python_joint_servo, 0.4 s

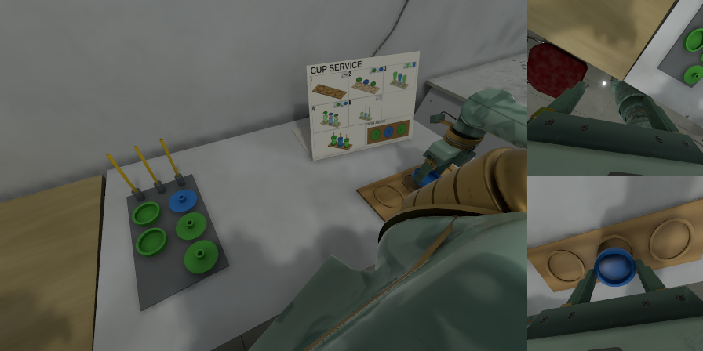R joints 117 132 -108 95 110 -101 18, 129 -680 66, -1 0 -100, -37 -93 1, 69. L joints 129 66 -101 135 144 -113 104, 366 257 245, 0 0 -100, -2 -100 0, 102. Torso joints 245. Base. Head -43 49. Camera 163 -53 521, 48 -45 -75, -68 -73 0
right.servo_j([2.039, 2.304, -1.892, 1.654, 1.927, -1.771, 0.311])
right.gripper.move(0.069)
left.servo_j([2.248, 1.146, -1.755, 2.353, 2.522, -1.965, 1.819])
left.gripper.move(0.102)
torso.move(0.245)
base.move(0.000, 0.000, 0.000)
head.move(-0.751, 0.852)

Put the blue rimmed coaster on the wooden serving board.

right.servo_j([2.102, 2.286, -1.975, 1.610, 1.868, -1.717, 0.284])
right.gripper.move(0.063)
left.servo_j([2.256, 1.147, -1.754, 2.353, 2.530, -1.969, 1.822])
torso.move(0.243)
